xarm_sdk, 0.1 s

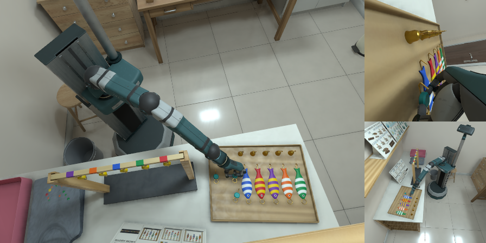R 851 81 802, 38 -40 -83, 73 68 0, 12, tips 18 28 106, 18 66 108, 6 44 64. Base. Camera 822 -142 1908, -32 25 -91, 77 63 -10
arm.set_servo_cartesian([850.8, 80.9, 801.7, -179.8, 33.5, 133.3])
arm.set_gripper_position(107)
arm.move_thumb(17.6, 27.6, 106.3)
arm.move_index(17.5, 65.7, 107.7)
arm.move_middle(6.4, 43.7, 64.3)
base.move(0.0, 0.0, 0.0)

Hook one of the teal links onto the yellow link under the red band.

arm.set_servo_cartesian([839.8, 75.0, 839.5, -179.6, 35.5, 134.9])
arm.set_gripper_position(87)
arm.move_thumb(17.7, 28.7, 105.2)
arm.move_index(17.9, 63.1, 106.6)
arm.move_middle(6.4, 44.3, 65.9)
